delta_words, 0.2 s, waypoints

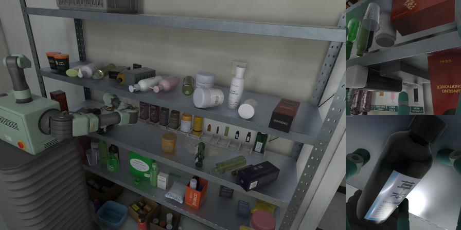R -434 769 1339, -18 98 12, 81 21 -54, 96, tips 0 -56 147, 49 28 147, -49 28 147. L -890 740 1358, 43 85 30, -85 27 45, 142, tips 0 82 147, 71 -41 147, -71 -41 147. Base. Camera 1766, 2 44 90, 100 -5 0

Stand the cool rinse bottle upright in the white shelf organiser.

R right 0 close 21t500513500i489494500m509494500 L right 0 tipaway 0 B500500500
